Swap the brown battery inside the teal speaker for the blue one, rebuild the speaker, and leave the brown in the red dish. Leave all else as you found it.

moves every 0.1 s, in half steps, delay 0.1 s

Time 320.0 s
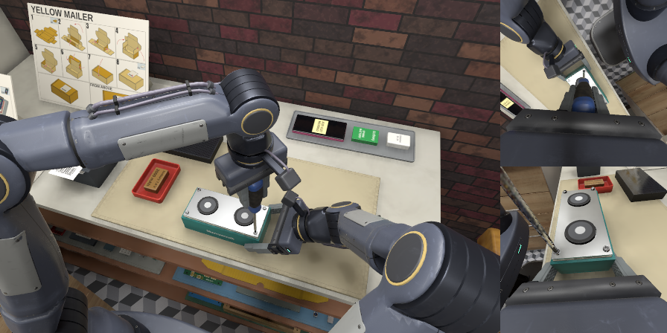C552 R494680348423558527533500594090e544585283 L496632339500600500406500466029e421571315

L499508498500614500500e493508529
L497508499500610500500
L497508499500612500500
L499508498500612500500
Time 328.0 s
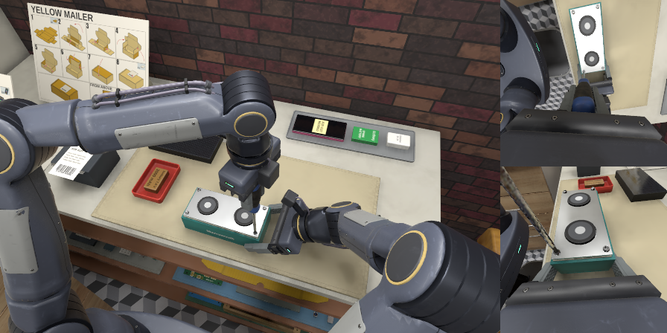C552 R494680348423558527533500594090e544584283 L496633338500600500572500570029e418577329

L498510501500614500500e498522536
L498510501500614500500
L498510501500612500500
L498510501500612500500
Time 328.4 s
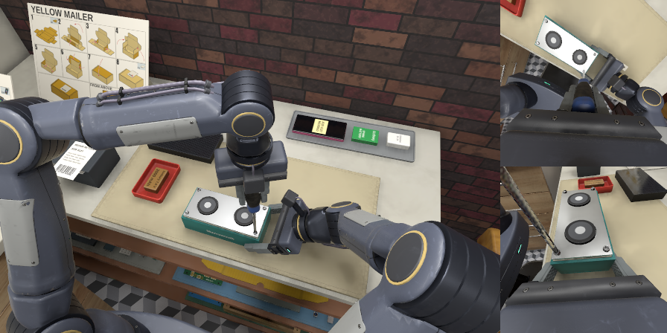C552 R494680348423558527533500594090e544584283 L496633338500600500600500502029e418581334

L498510501500612500500
L498510501500614500500
L498510501500614500500
L498510501500612500500
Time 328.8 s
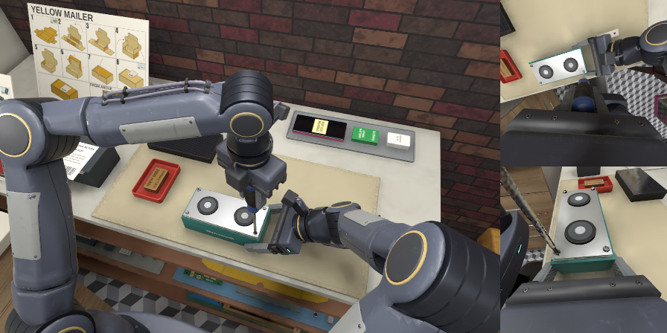C552 R494680348423558527533500594090e544584283 L496633338500600501561501421029e418585341

L498510501498606501500e505532535
L498502501500566500500
L498496501499518498500
L497494499499460498500
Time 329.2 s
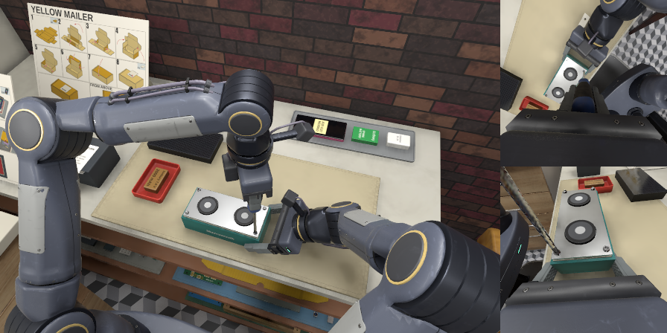C552 R494680348423558527533500594090e544584283 L496633339500600500518500402029e419589345

L499494498500414500500
L498496497502394499500
L498498497502388499500
L496498498500388500500
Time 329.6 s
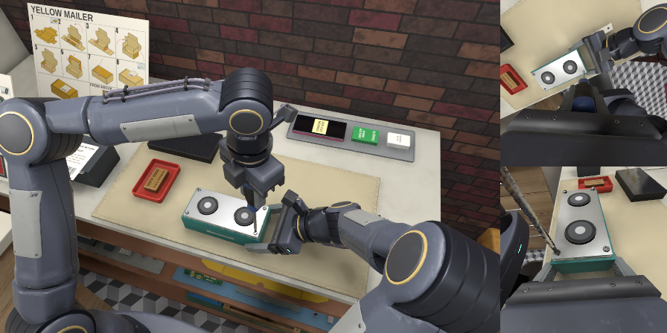C552 R494680348423558527533500594090e544584283 L496632339500600500572500431029e418585340

L499498498500390500500
L499498498500390500500
L498498497500392500500e499488481
L498498497502390499500
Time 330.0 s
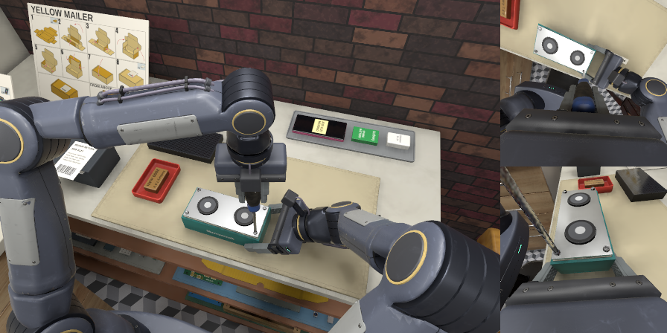C552 R494680348423558527533500594090e544584283 L496632338500600500598500518029e418580333

L499500498500390500500
L499498498500390500500
L499498498500390500500
L499498498502390499500
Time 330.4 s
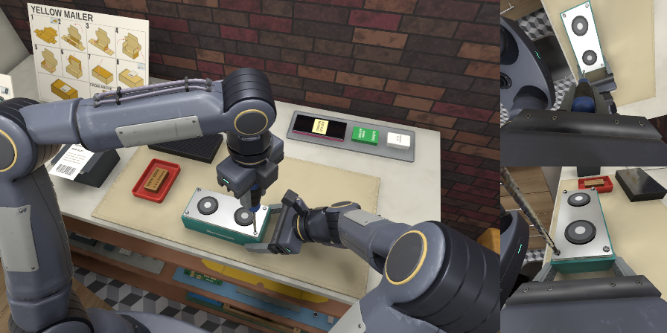C552 R494680348423558527533500594090e544584283 L496632338500600500561500579029e418578329

L499498498502390499500
L499498498500392500500
L499500498499390498500
L499498498499390498500
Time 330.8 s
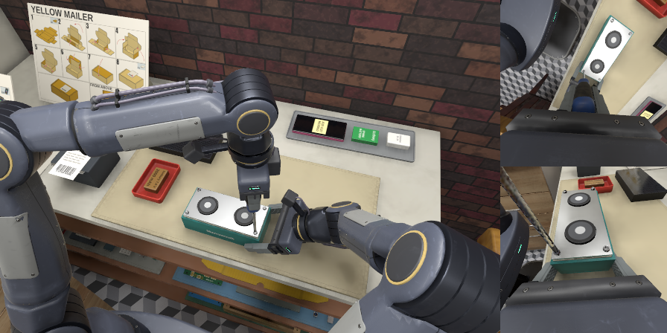C552 R494680348423558527533500594090e544584283 L496632338500600500472500596029e419574323

L497498499500390500500
L500498500500390500500
L500498500500390500500
L497498499500390500500
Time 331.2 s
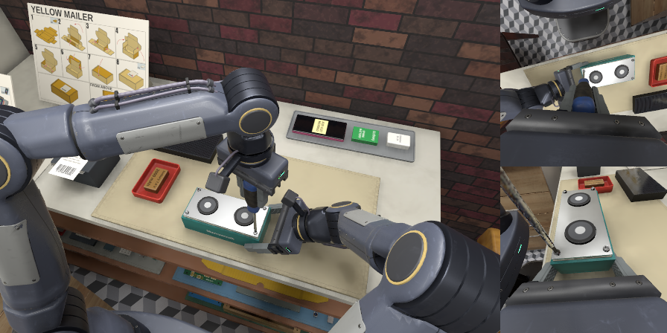C552 R494680348423558527533500594090e544584283 L496632338500600500410500544029e420573319

L497498499502388499500e504496488
L497498499502388499500
L497500499500390500500
L497500499499390498500
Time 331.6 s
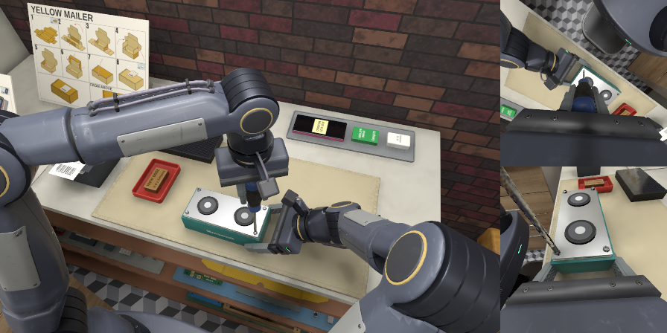C552 R494680348423558527533500594090e544584283 L496632339500600500404500472029e421572316

L497498499500390500500
L496498498500392500500
L499498498502390499500
L497498499502388499500
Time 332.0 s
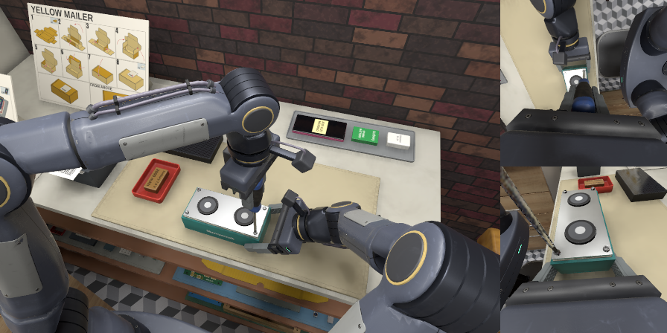C552 R494680348423558527533500594090e544584283 L496632339500600500457500410029e422571312

L496500498500398500500
L496506498500438500500
L499512498500478500500
L499510498
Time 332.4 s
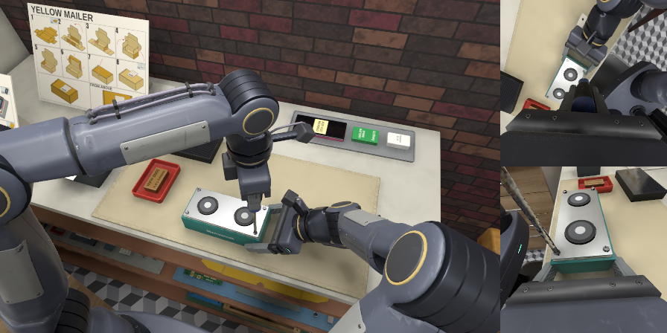C552 R494680348423558527533500594090e544584283 L496633339500600500515500401029e423570309

hold
hold
L497510499500544500500
L500510500500588500500
L500510500500604500500
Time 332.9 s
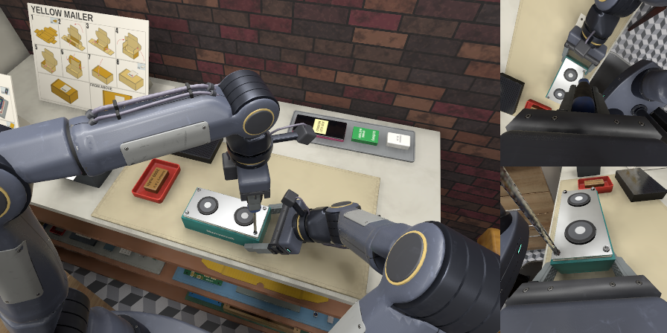C552 R494680348423558527533500594090e544584283 L496633339500600500502500400029e423570309

L500510500500606500500
L499510498500610500500
L499510498500608500500
L499512498500606500500
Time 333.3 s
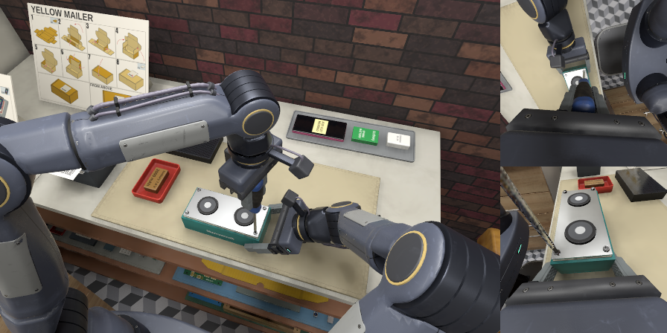C552 R494680348423558527533500594090e544584283 L496633339500600500431500428029e422571313

L499512498500608500500
L499512498500606500500
L499512498500606500500
L497512499500608500500e493510529
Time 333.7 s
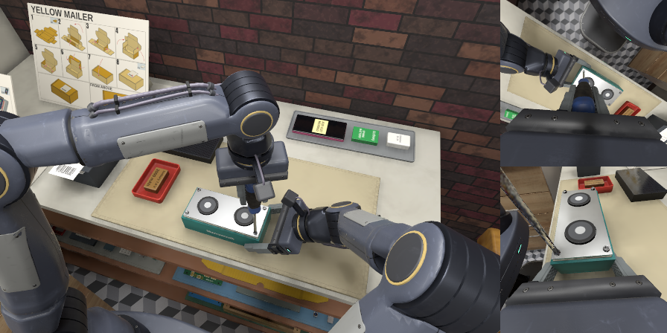C552 R494680348423558527533500594090e544584283 L496633338500600501400500498029e421572316

L497512499500608500500
L497512499498606501500
L499512498500608500500
L499512498500608500500
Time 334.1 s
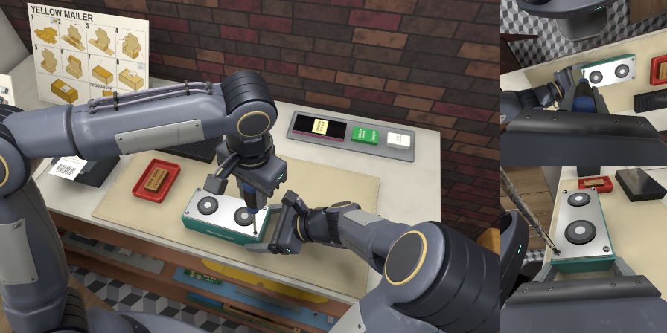C552 R494680348423558527533500594090e544584283 L496633338500600500429500570029e419574321

L497512499500608500500
L497512499500608500500
L497512499500608500500
L497512499500606500500
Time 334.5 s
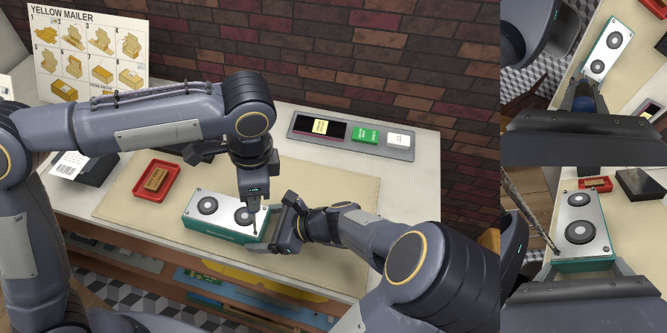C552 R494680348423558527533500594090e544584283 L496633338500600500510500600029e418576326

L497512499500608500500
L497512499500608500500
L498512501500602500500
L498512501500564500500
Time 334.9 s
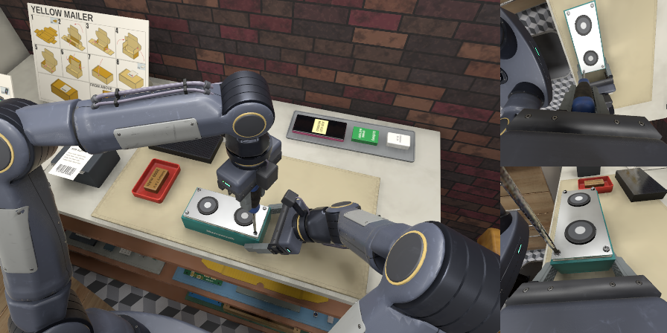C552 R494680348423558527533500594090e544584283 L496633338500600500577500564029e417578330

L500512500500528500500
hold
hold
L497512499500542500500e499512520
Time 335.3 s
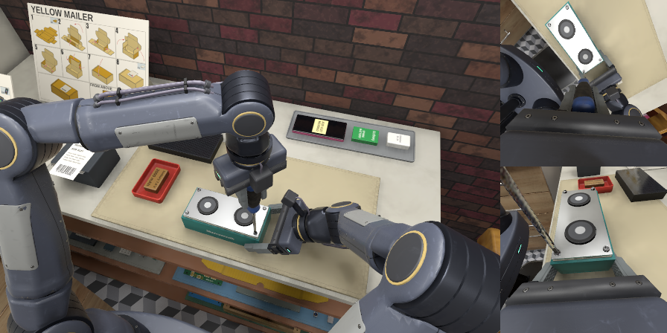C552 R494680348423558527533500594090e544584283 L496633338500600500587500549029e418579331

L497512499500582500500
L498512501500596500500
L498512501500590500500
L498512501500558500500
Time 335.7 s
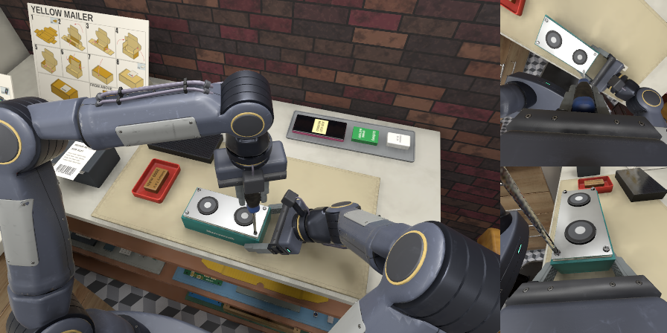C552 R494680348423558527533500594090e544584283 L496633338500600500600500498029e418581336

L497512499500526500500
L499512498
hold
L500510500500504500500
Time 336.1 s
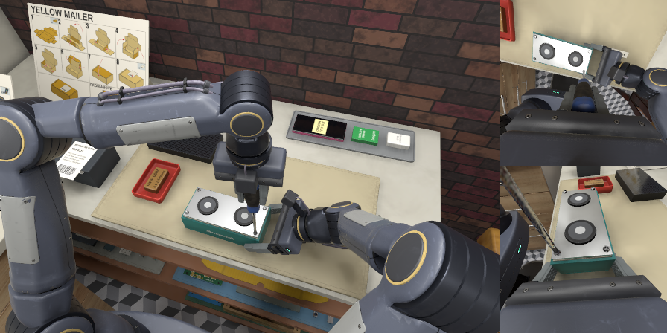C552 R494680348423558527533500594090e544584283 L496633338500600500598500482029e418582336

L498508501500492500500
L497506499500482500500
L497496499500484500500
L499488498
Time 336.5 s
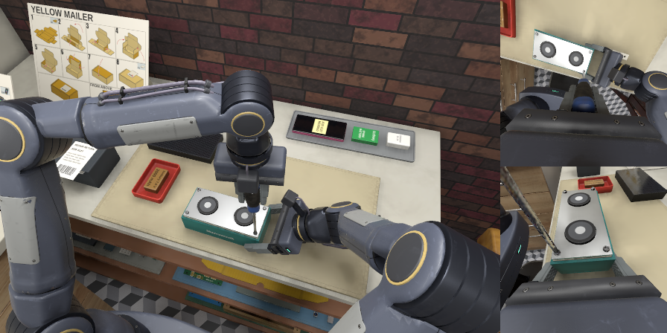C552 R494680348423558527533500594090e544584283 L496633338500600500600500491029e418581335

L499480498
L499478498
L497484499
hold
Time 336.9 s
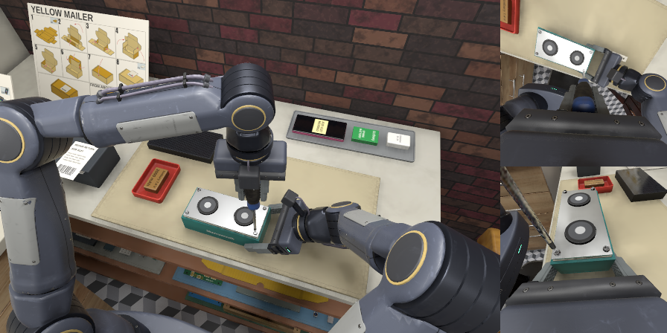C552 R494680348423558527533500594090e544584283 L496630338499600500600501492029e418581335

hold
hold
R498500497499500498520
hold
hold
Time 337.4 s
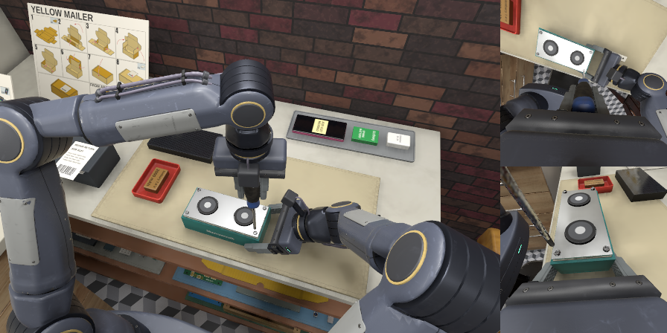C552 R494680348423558527534500594090e544584283 L496629339500600500600500492029e418581335

hold
hold
hold
R508492497 L499492498501498497500
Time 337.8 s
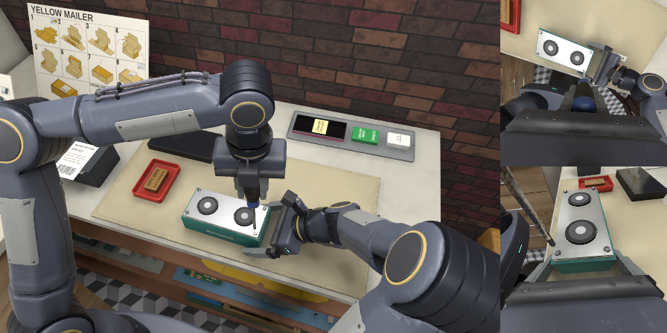C552 R494680347423558527533500594110e544584283 L496629339500600500600500492029e418581335

R523478491 L500476500500498493500
R539464486 L504474502503496486500
R552452481 L507488507503492476500
R557442480500498500460 L510500510502488472500
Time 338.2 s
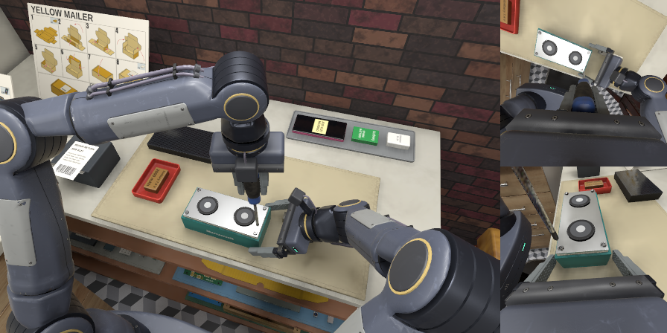C552 R501674345424559527533500594110e543581276 L497625339507600501600493494029e413579333

R552436481502494499460 L510504510503488469500
R542428491501486497460 L510506510503488469500
R527412501498476494500 L510506510502490467500
R514404510498470494500 L510506510500490468500
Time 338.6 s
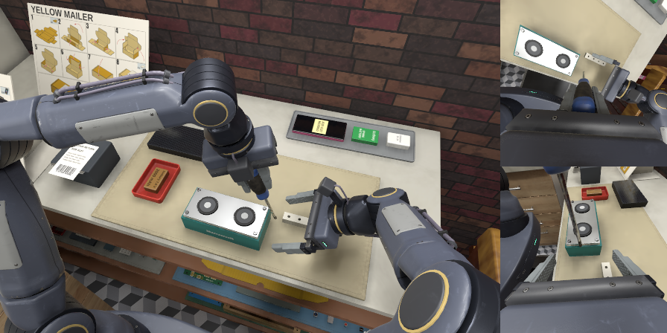C552 R512659343423560521526500597102e541577269 L499627342530595505595469503029e402578330

R506402513499466496460 L508506512498490470500
R507398514501464497472 L508504509498490470500
R505404514499466498500 L507502507501490473500
R504412512500470500500 L505502507501494480500
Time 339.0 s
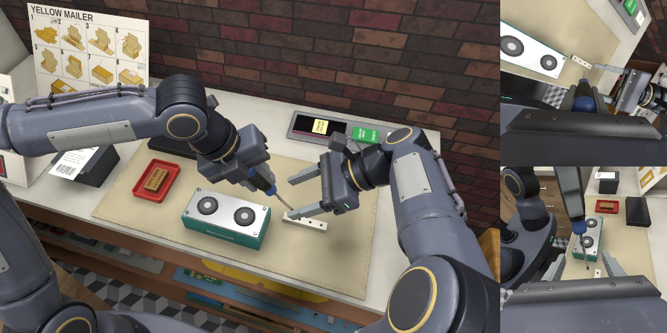C552 R514640345422563504504500600070e540577271 L501628344549587507587451509029e395577326

R504430509499476503500 L501500502499498491500
R501458504499486503500
R498482501501494502500
L499498498
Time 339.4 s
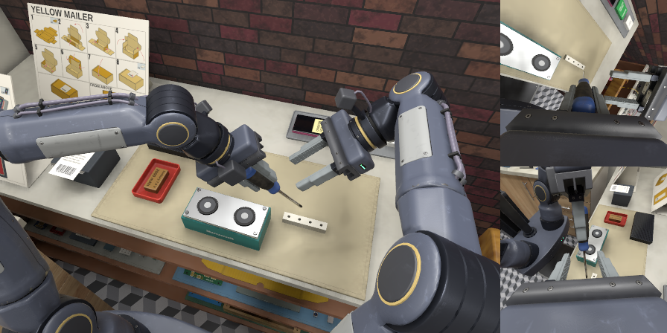C552 R515625347423563489486500599052e540580278 L502629345556582508582443512029e392576324

hold
hold
hold
hold
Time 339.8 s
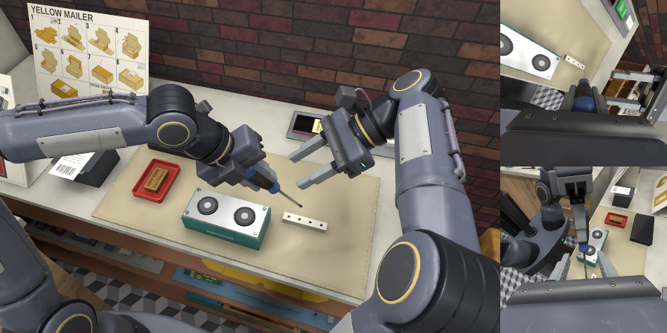C552 R515625347423562489486500599052e540580278 L502629345556583508582444512029e392576325

hold
R486512497498498501500
R472524495
R461532493
R455532492
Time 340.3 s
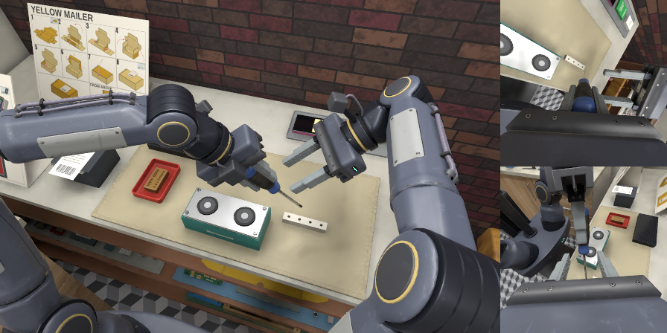C552 R511628347422562488485501599052e539580279 L502629345556583508582444512029e392576325

R459528494
R467524494
R482514495
hold
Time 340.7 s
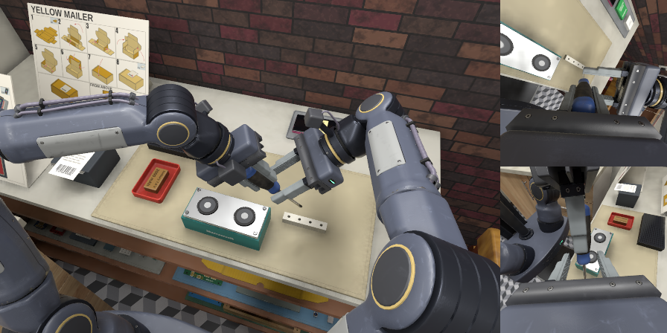C552 R504635346422562488485501599052e538579278 L502629345556583508582444512029e392576325

R499498498
R499498498500500500460
R499498498500500500460
R499498498500500500460
hold
R499498498500500500460
R499498498500500500466
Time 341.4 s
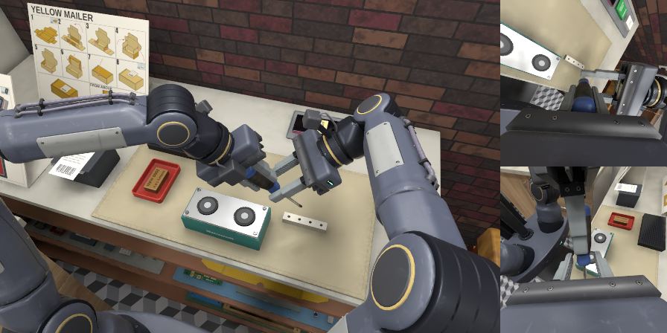C552 R503635346422562488485501599034e538579278 L502629345556583508582444512029e392576325

hold
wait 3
L499500498502500499519
hold
hold
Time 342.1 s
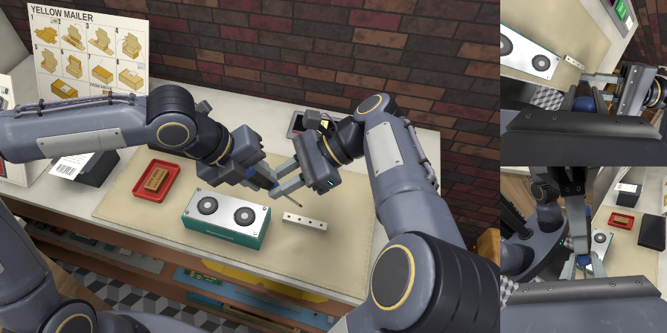C552 R503635346422562488485500599026e538579277 L502629345556582508581443512029e392576324

L499498498500500500500
hold
hold
L492490496
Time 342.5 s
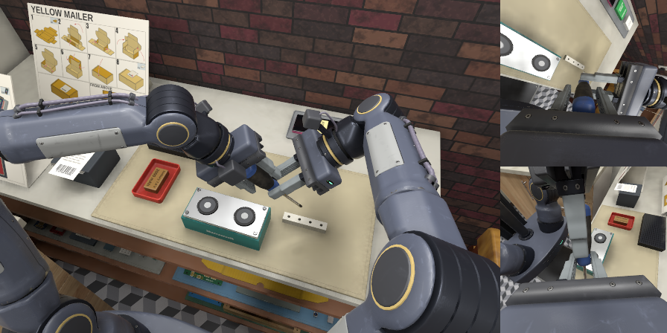C552 R503635346422562488485501599026e538579278 L502629345556582508581443512048e392576324

L479472495
L464448493
L451428492
R513504498505498497500 L443442505497496502540
